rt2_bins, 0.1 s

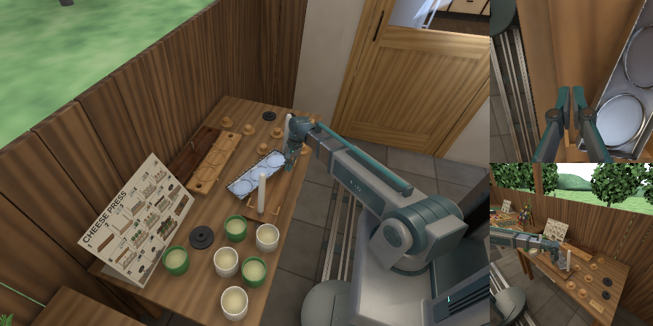R 452 -374 99, 5 20 -98, 100 -4 4, 3. Base. Camera 328 480 1030, 25 -64 -73, -93 -36 -1

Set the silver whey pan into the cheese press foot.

0 137 137 128 122 133 118 215 128 128 128
